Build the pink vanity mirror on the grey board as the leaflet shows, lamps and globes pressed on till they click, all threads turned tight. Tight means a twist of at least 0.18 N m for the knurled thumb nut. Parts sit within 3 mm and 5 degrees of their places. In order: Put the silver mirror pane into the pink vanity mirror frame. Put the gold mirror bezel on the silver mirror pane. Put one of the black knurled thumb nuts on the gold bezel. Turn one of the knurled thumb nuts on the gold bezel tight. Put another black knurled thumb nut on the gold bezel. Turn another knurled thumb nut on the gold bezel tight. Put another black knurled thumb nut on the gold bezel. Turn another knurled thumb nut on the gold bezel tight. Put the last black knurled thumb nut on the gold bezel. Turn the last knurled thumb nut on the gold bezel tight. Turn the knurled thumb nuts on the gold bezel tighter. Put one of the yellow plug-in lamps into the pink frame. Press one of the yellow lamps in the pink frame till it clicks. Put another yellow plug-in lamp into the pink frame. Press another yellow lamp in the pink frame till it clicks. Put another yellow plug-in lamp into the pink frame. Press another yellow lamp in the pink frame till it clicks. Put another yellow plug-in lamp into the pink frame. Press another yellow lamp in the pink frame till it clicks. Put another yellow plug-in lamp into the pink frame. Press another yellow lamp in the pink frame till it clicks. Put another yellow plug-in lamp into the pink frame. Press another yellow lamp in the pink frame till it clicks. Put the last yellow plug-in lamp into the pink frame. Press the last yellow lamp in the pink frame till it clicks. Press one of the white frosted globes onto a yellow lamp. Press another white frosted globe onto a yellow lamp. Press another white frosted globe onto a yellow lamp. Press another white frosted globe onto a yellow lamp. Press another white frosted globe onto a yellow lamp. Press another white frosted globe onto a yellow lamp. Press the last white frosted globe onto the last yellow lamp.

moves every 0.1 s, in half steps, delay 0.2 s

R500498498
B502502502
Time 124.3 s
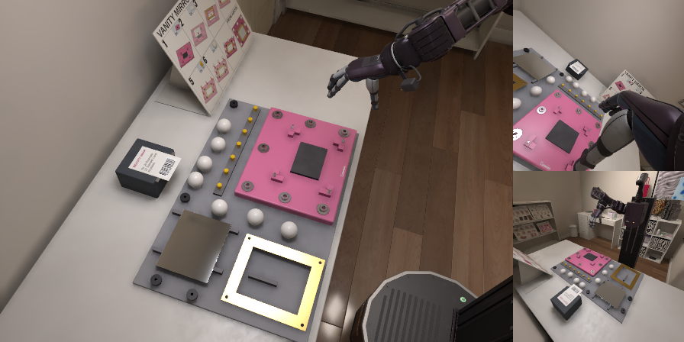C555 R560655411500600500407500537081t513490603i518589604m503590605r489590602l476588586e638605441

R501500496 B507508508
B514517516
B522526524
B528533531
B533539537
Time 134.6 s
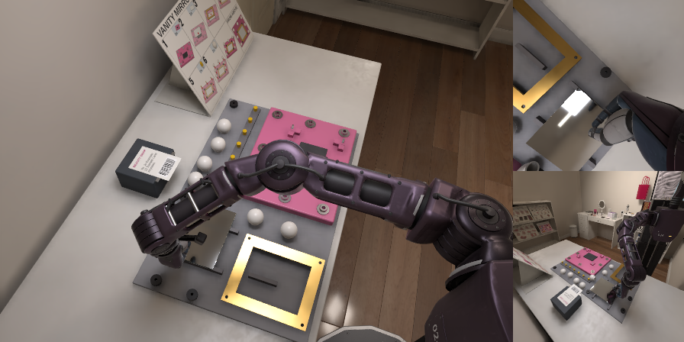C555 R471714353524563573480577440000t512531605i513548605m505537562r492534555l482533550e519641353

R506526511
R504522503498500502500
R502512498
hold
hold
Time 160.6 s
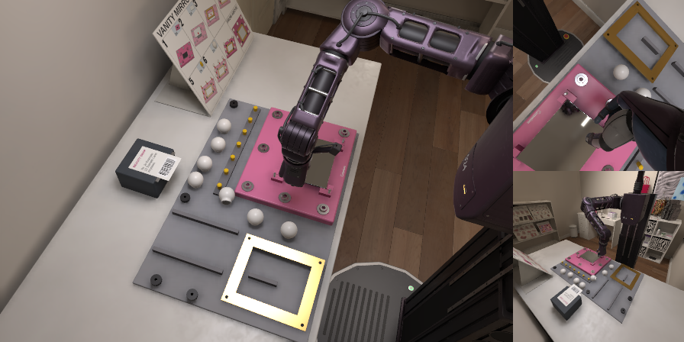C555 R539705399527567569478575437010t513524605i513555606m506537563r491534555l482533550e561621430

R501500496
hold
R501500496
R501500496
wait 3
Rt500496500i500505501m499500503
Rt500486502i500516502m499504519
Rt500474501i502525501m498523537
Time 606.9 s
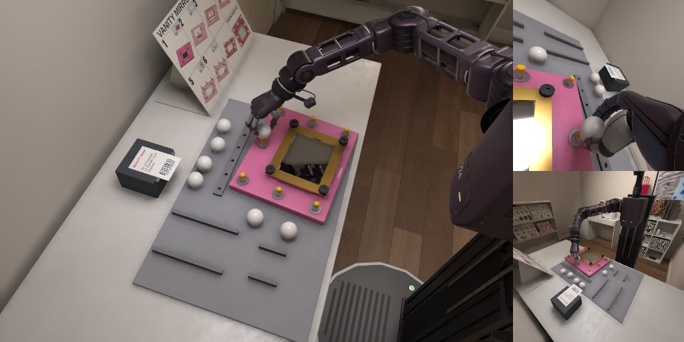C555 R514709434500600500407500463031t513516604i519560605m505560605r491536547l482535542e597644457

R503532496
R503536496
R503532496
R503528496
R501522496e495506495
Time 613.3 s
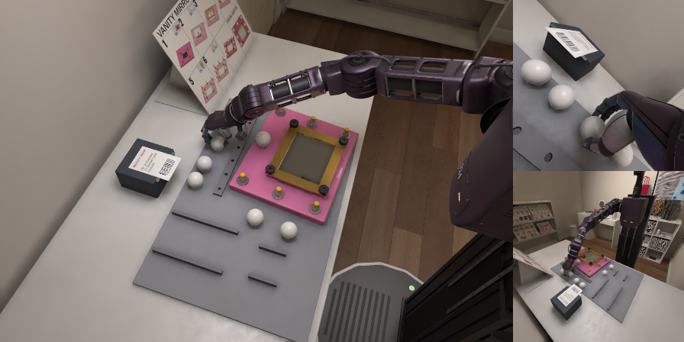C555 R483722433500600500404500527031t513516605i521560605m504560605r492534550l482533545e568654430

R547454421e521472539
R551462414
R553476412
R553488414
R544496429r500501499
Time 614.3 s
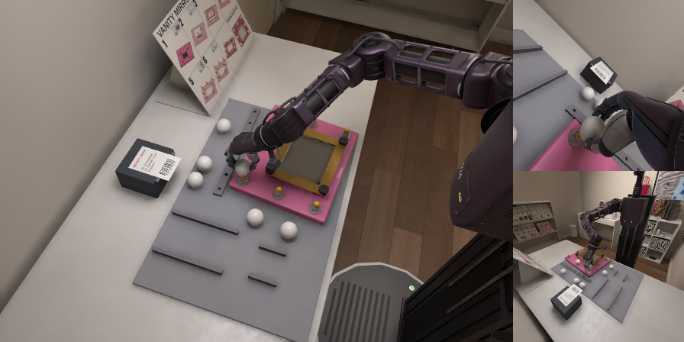C555 R501709403500600500404499528031t512516604i521560605m504560605r492536547l482535543e574650440

R500514498
R500530498
R500536498
R500532498
R503528496
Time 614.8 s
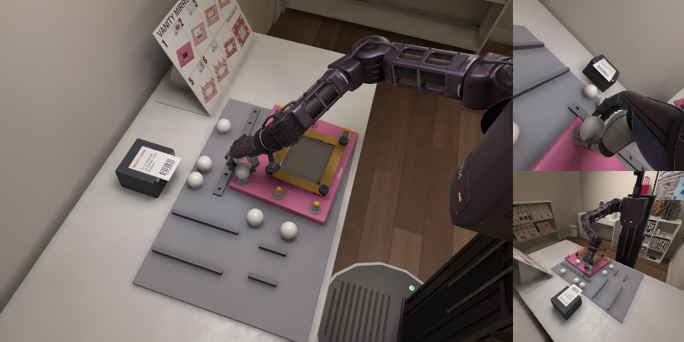C555 R501713403500600500404500528031t512516604i521560605m504560605r492536547l482535543e574651439

R503524496e499508494
R502522498
R502524498
hold
hold
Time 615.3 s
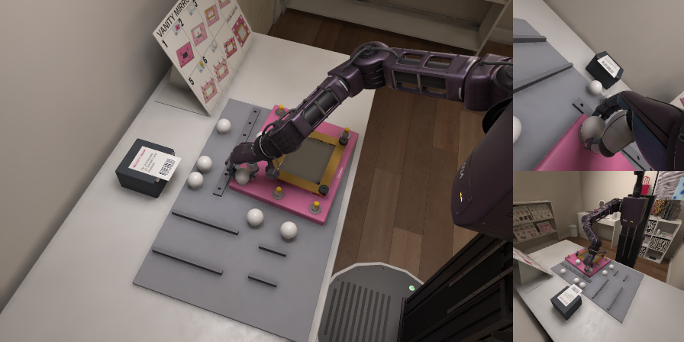C555 R501718403499600500404499528031t512516604i521560605m504560605r492536547l482535543e574654437

R502506500
R502492500
R500492500
hold
R502494498
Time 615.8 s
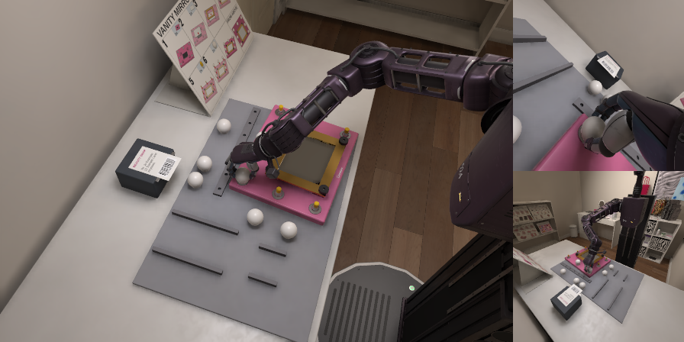C555 R501718403500600500404500527031t511516604i521559605m504560605r492536547l482535543e574654437

hold
R500498498
R500496498
R500480498
R502464498
R505452497
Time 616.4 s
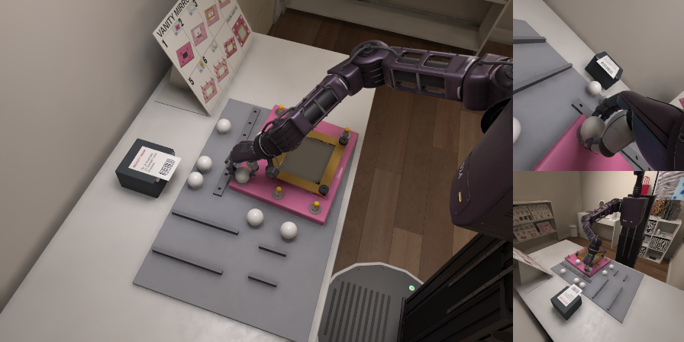C555 R501717403500600500404500528031t511516604i521559605m504560605r492536547l482535543e574654438

R512452492
R536470482e509482518
R565492469
R585504461
R589510460e520508514
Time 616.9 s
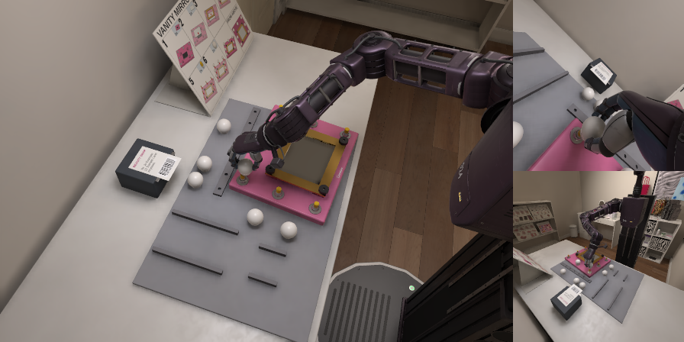C555 R504707401500600500404500528031t511516604i521559605m504560605r492536547l482535543e575649441

R575510467e508492510
R553506475e499484506
R529504485e498492502
Re498496500
hold
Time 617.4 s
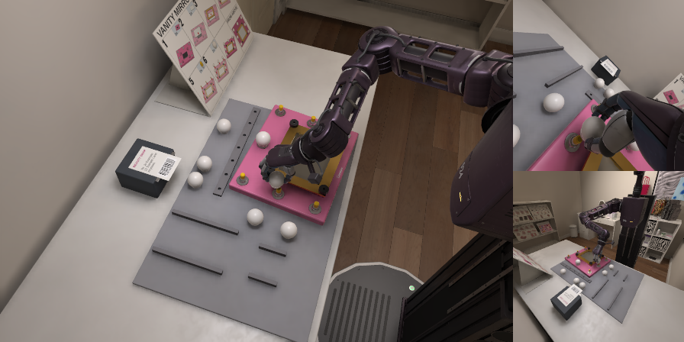C555 R523709393499600500404499528031t511516604i521559605m504560605r492536547l482535543e579649445

hold
R501516496e494498497
R501530496e491500492
R501536496e493504493
R500532498
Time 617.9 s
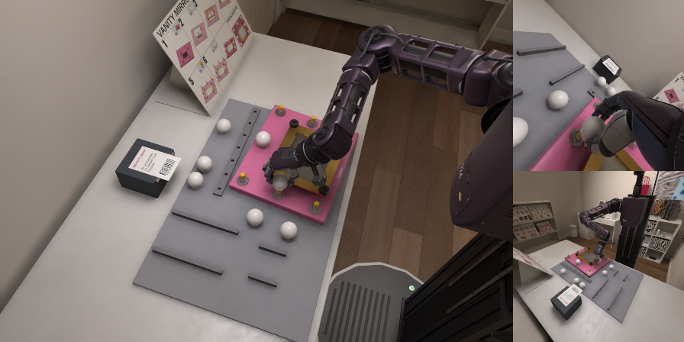C555 R525710393500600500404500528031t511516604i521559605m504560605r492536547l482535543e578648444

R500528498
R502524498
R500522498
R500522498
R500524498
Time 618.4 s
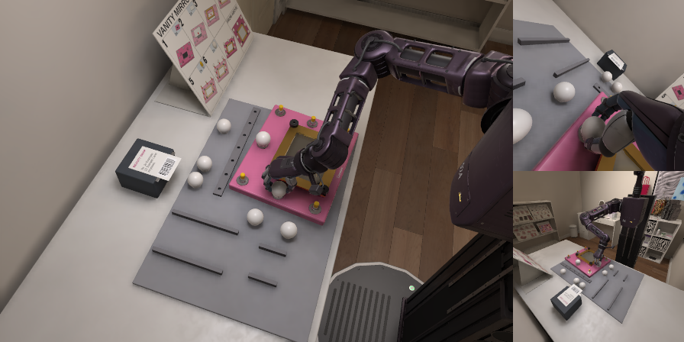C555 R524718392500600500404500528031t511516604i521559605m504560605r492536547l482535543e578651442

R502520498
R502506498
R500492498
R500490498
hold
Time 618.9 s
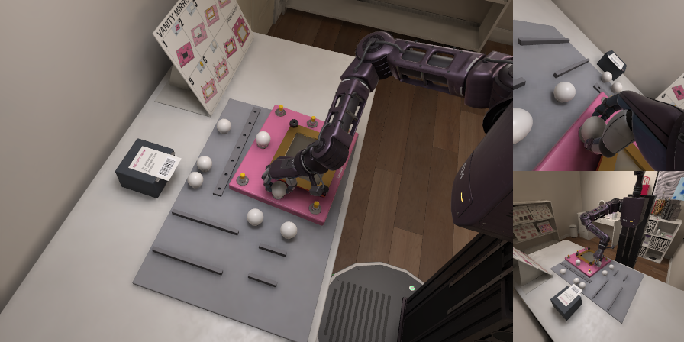C555 R524718392499600500404499528031t511516604i521559605m504560605r492536547l482535543e578651442

hold
hold
R500480498
R500460500e497474507
R502450502e492454511
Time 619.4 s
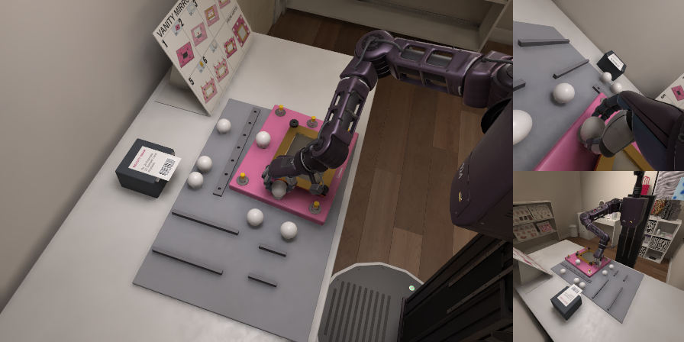C555 R524717392500600500404500528031t511516604i521559605m504560605r492536547l482535543e578651443

R502452511e495448513
R503470541e521458530
R505488574e548474546
R506500597e564482551
R507502603e570488548
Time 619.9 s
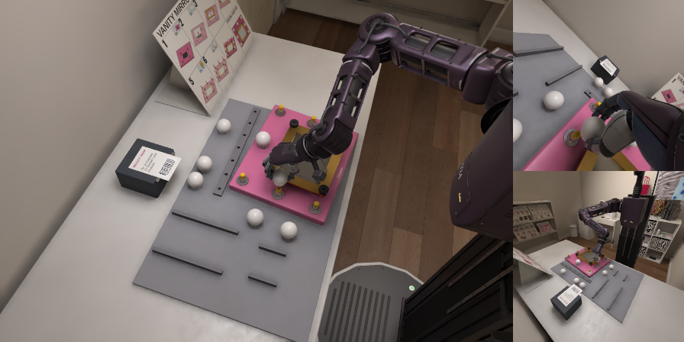C555 R524707396500600500404500527031t511516604i521559605m504560605r492536547l482535543e578641447

R505502605
R505502605
R505502607
R507504607
R507504607e545482519
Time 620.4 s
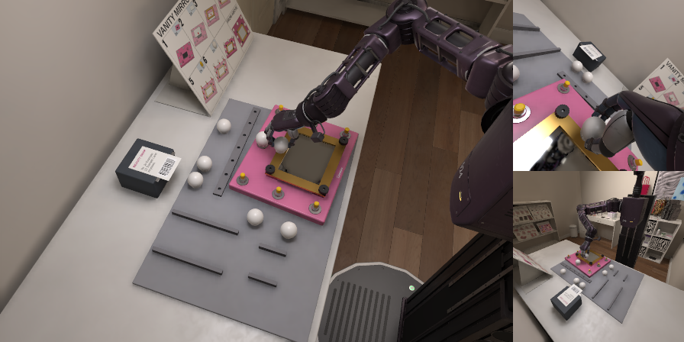C555 R526707421500600500404500527031t511516604i521559605m504560605r492536547l482535543e596637458

R507504607e534482512
R505502603
R506502599
R503502580
R504500558
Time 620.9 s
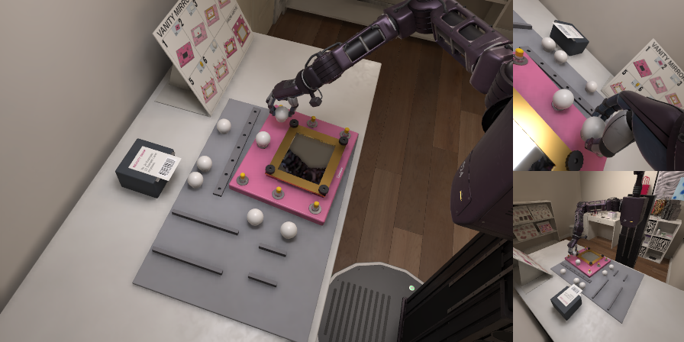C555 R527709453500600500404500527031t511516604i521559605m504560605r492536547l482535543e607633463

R501498529
hold
hold
hold
hold
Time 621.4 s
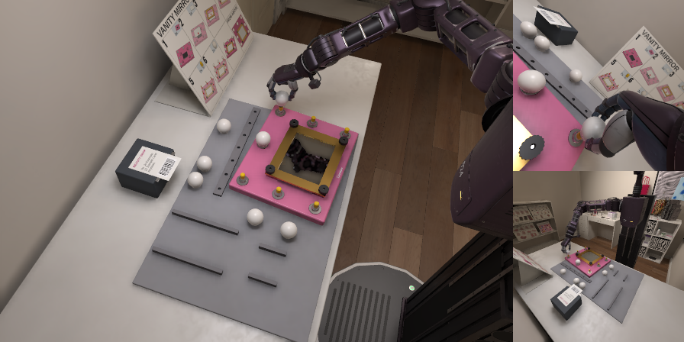C555 R528709466500600500404500527031t511516604i521559605m504560605r492536547l482535543e609632463

hold
R501500494
hold
hold
hold
R502516498
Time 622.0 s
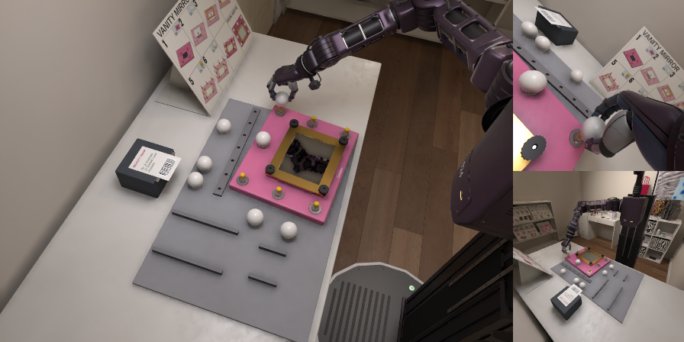C555 R528709465500600500404500527031t511516604i521559605m504560605r492536547l482535543e609632463

R502532498
R500536498
R500532498
R501526496
R501522496
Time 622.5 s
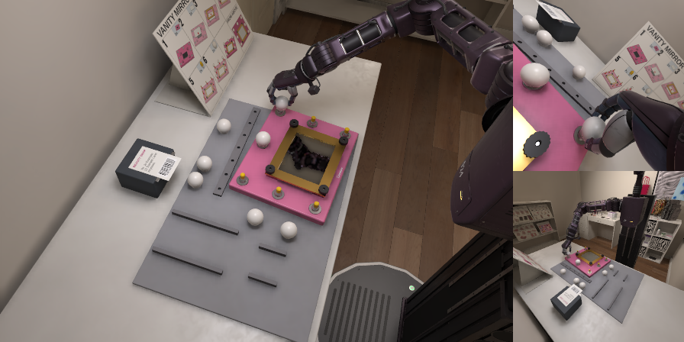C555 R528714466500600500404500528031t511516604i521559605m504560605r492536547l482535543e608635463

R501522496
R502524498
R502526498t506535487
R502522498
R502508498e498494502
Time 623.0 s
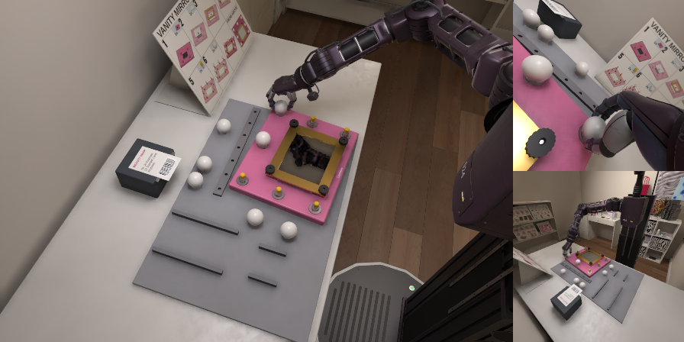C555 R528718465499600500404499528031t510516604i521559605m504560605r492536547l482535543e606638462

R500494498
R500492498
hold
hold
hold
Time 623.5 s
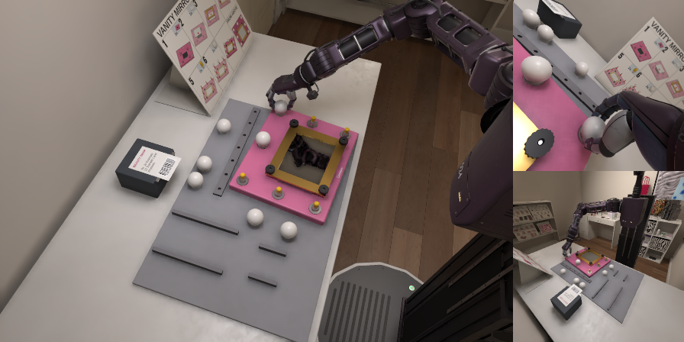C555 R528718465500600500404500528031t512516604i521559605m504560605r492536547l482535543e606636462

hold
R500498498
R500488498
R500470498
R503456496t503535486
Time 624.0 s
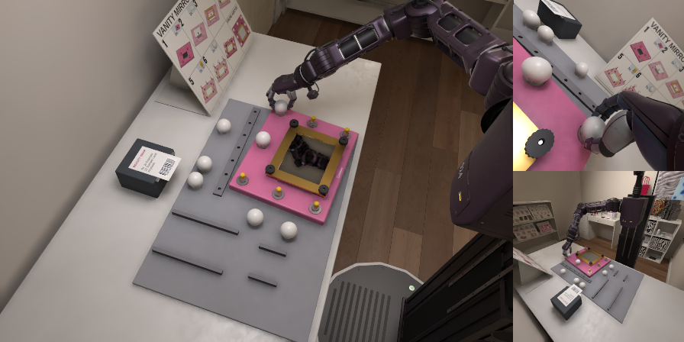C555 R528717465500600500404500528031t512516604i521559605m504560605r492536547l482535543e606636462

R507450495
R523460488500506500500
R551482477500518500500
R578500466500524500500
R590508462500528500500
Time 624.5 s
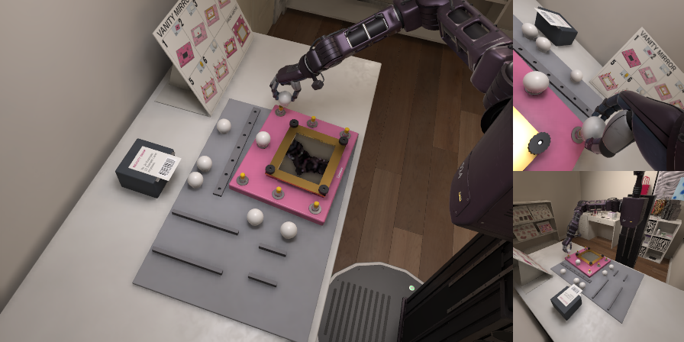C555 R531707464500600500405500531031t511516604i521559605m504561605r492536547l482535543e611631464

R580508464500526500500
R560506471500520500500
R538504481498512498500
R516502491498506498500
hold
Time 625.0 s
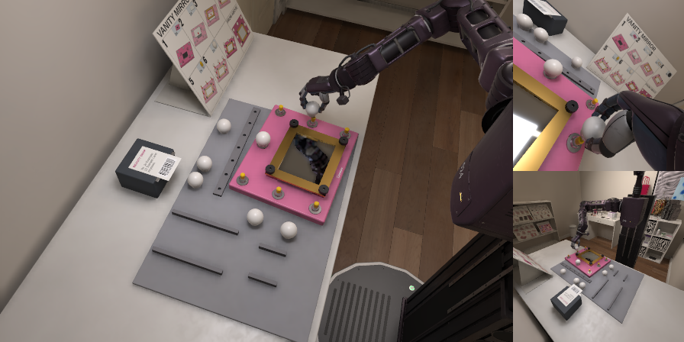C555 R551709456499600501414499550031t511517604i521559605m504561605r492536547l482535543e627633466

hold
hold
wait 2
R500500500
hold
hold
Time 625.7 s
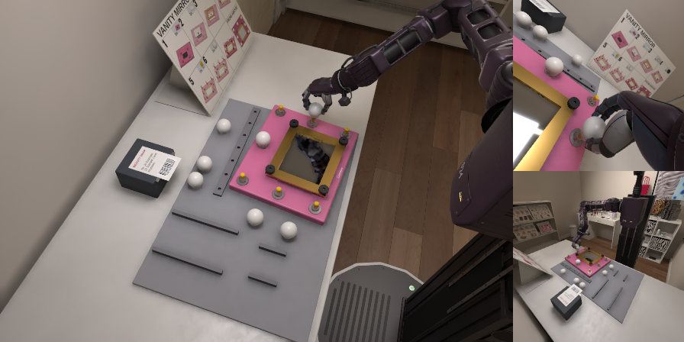C555 R552709455500600500414500552031t511517604i521559605m504561605r492536547l482535543e628633466

hold
R500514498
R498530498e484506499
R499536496e482510499
R499532496e484508499
R502528498t503534487
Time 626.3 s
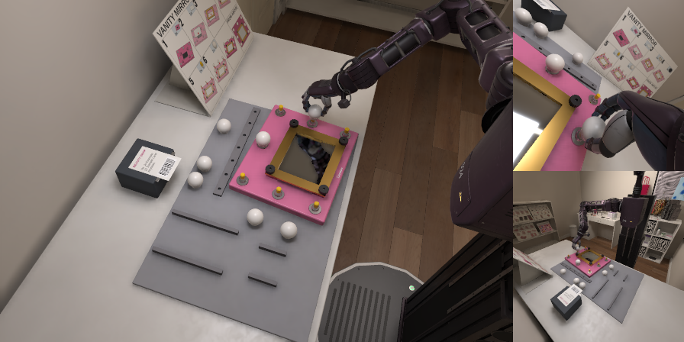C555 R552712455500600500414500552031t511517604i521559605m504561605r492536547l482535543e626634465

R500522498
R500522498
R500526498
hold
R502520500t506535487
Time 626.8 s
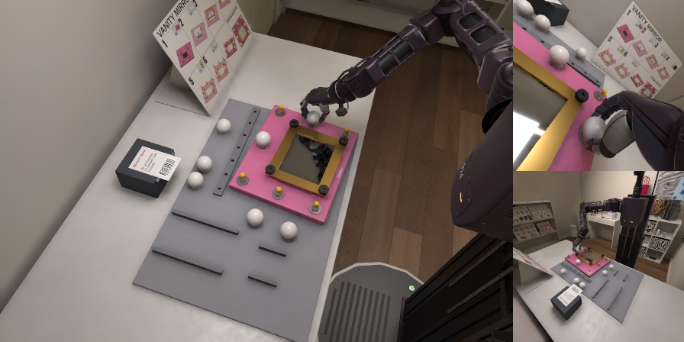C555 R551718455499600500414499552031t510516604i521559605m504560605r492536547l482535543e623636465

R502506500
R502492500
R500490500
R500492498
hold
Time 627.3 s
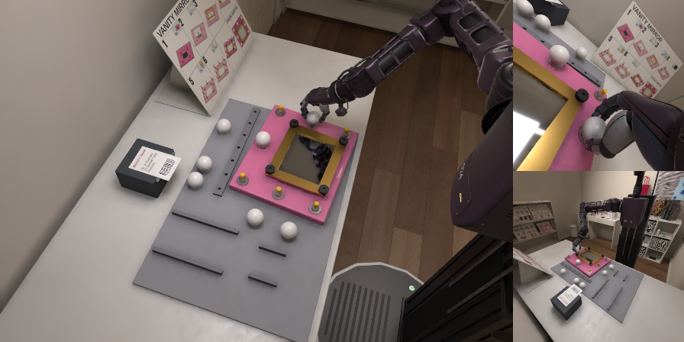C555 R552718455500600500414500552031t510516604i521559605m504560605r492536547l482535543e624636465

hold
R500496498t502519496i498492498m500491497
Rt500499500i500499500m500499500
R500498498t500498500i500502500m500502500
R500494498t500496500i500504500m500504500
R500474498t501492500i500511500m500510500r500500501l500500501
R494456497t502490500i499513500m500512500r500499505l500499503
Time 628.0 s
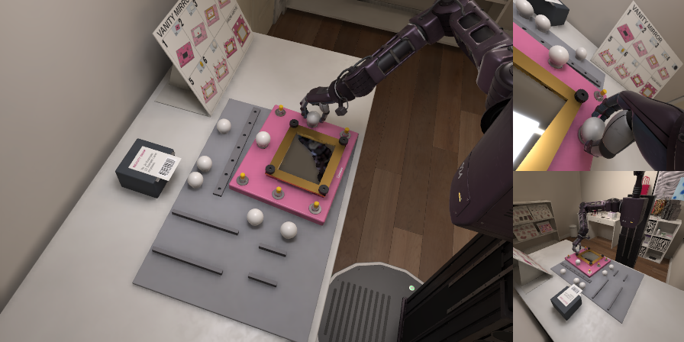C555 R551718455500600500414500552036t510513604i521560605m504562605r492536547l482535543e624636465

R456462494t502494500i499509500m501508500r500499504
R414482492l500499505
R390498492t501501500r500498503e399504485
R384504491l501499503e393506476
R386504491r500499503l500500501e398508469
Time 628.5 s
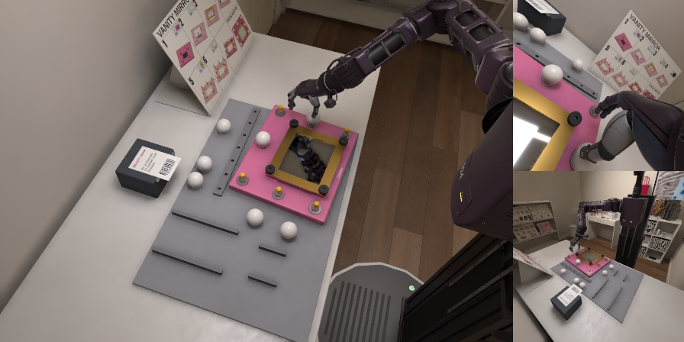C555 R540711455500600500414500552055t512505604i520573605m505573605r492535551l482533548e618635465

R386504489l501500501e401510461
R386506491e399514451
R386506491r500501501e401516441
R386506491
R392506490
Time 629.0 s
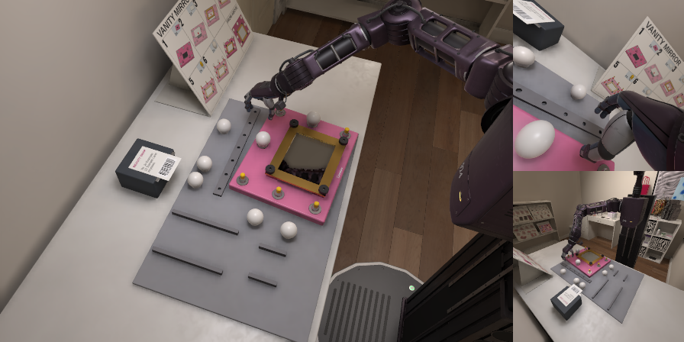C555 R509712453501600499414501552055t513506604i520573605m505573605r492533554l482533550e591637456

R412504492
R438504495
R468500498
R490500498
hold
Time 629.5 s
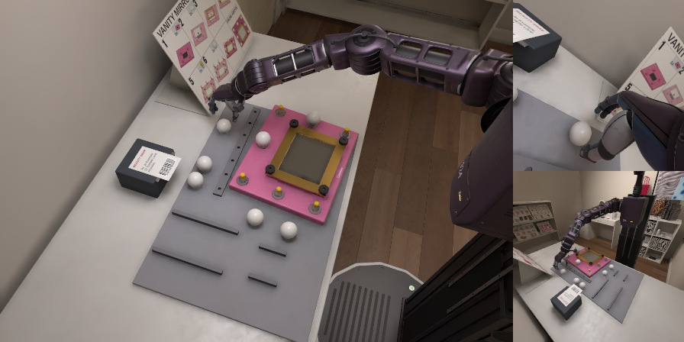C555 R486714451501600499414501552055t513506604i520573605m505573605r492534555l483533550e569643437

hold
hold
hold
R502520498
R505540497
R505548497
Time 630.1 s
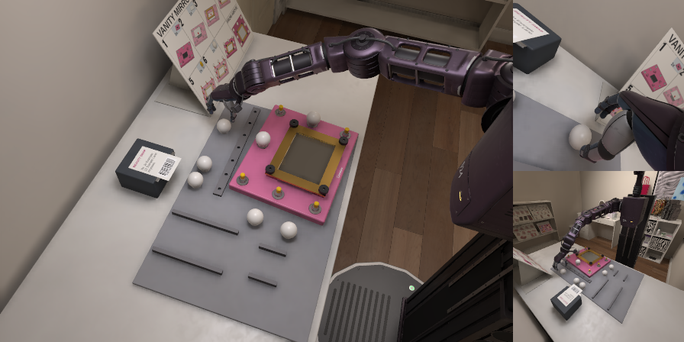C555 R485714451500600500414500552055t513506604i520573605m505573605r492534555l483533550e568644435

R502542498
R502526498
hold
hold
Rt500506500i500495500m500495500
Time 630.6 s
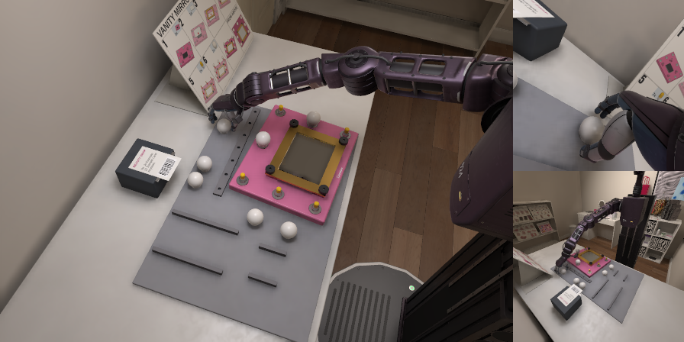C555 R486724451500600500414501552055t513506604i520573605m505573605r492534555l483533550e566652429

hold
Rm500495500
Rt500505500i500495500m500495500
Rt500504500i500495500m500495500
Rt500504500i500495500m500495500
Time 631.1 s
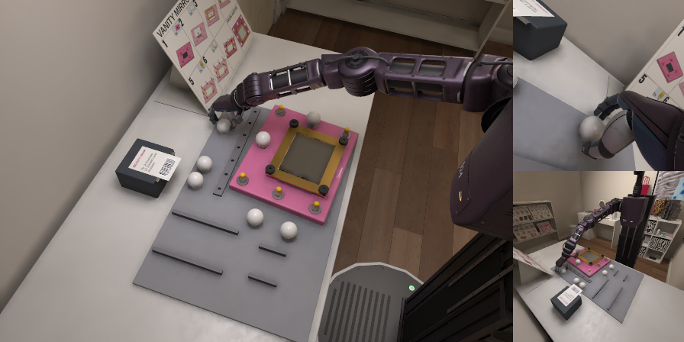C555 R486724451500600500414500552045t513511604i520568606m505568606r492534555l483533550e566652429

Rt500504500i500494500m500494500
Rt500504500i500494500m500494500
Rt499500500i500499500m500499500
R501500496t501514498i499494499m500494498r500500499l500500499
Rt502527492i498488496m500489495r500500498l500500498
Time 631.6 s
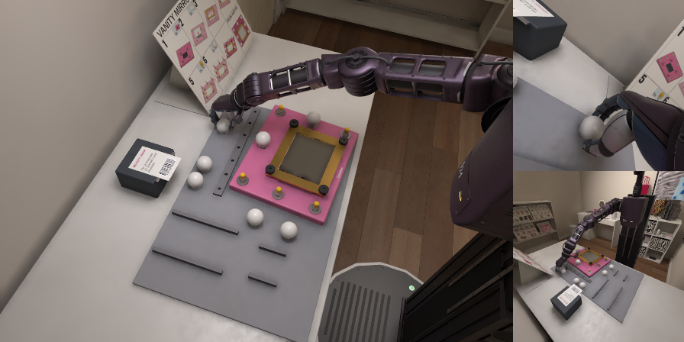C555 R486724451500600500414500552035t513514605i520561606m505561606r492534555l483533550e566652429

Rt504536487i498483495m499484493
Rr500500498l500500498
Rt504535487i498481495m499483494r500500498l500500498
R502498498m500483494r500500498
Ri497481494r500500498l501500498
hold
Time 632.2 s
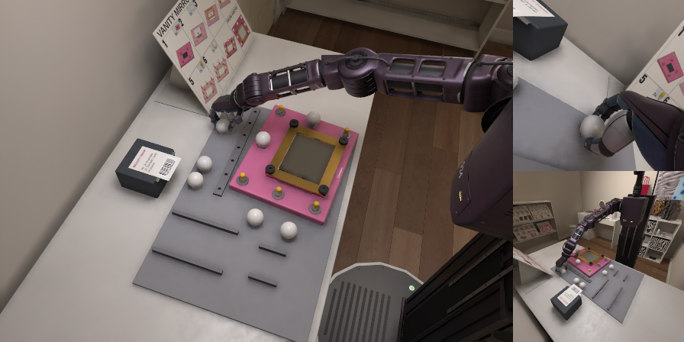C555 R486724451500600500414500552031t512517604i520561605m504560605r492534553l482533548e566652428

R500494498r500500498l500500498
R502478498
R510462502r499500498l500500498
R537454511e537446574
R565454520
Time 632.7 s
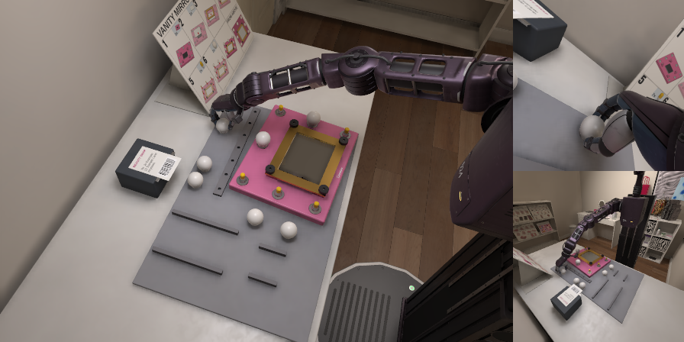C555 R486723451500600500414500552031t512517604i519561605m504560605r492534550l482533545e567651430

R587458526r500501499l500501499
R591462527
R595470528
R595480528
R592488529
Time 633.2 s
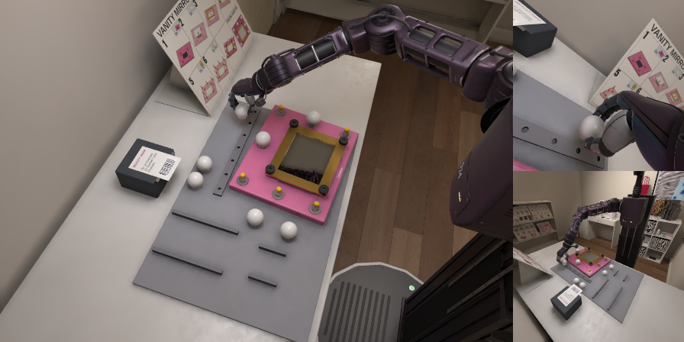C555 R502712457500600500414499552031t512517604i519560605m504560605r492534548l482534543e583638451

R588494529e583484536
R573498522r500501499l500501500e567488525
R552500514e546492517
R526500505
R508498501
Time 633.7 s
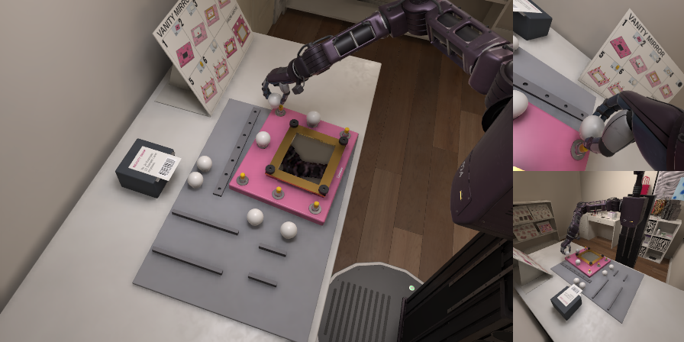C555 R525709465500600500414500552031t512517604i519560605m504560605r492535548l482534543e604633462

hold
hold
R500514498
R502530500
R502536500
